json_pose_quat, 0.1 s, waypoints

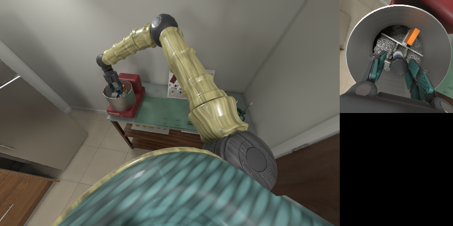R 929 -174 237, 0 0 -100, -59 -80 0, 56. Base. Head -39 52. Camera 108 -49 840, 47 -39 -79, -64 -77 0
{"arm": {"position": [0.929, -0.174, 0.237], "rotation": [0.001, 0.950, -0.313, 0.000], "gripper": 0.056}, "base": [0.000, 0.000, 0.000], "head": [-0.689, 0.910]}

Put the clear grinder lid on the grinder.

{"arm": {"position": [0.921, -0.181, 0.264]}, "base": [0.000, 0.000, -0.001], "head": [-0.680, 0.907]}
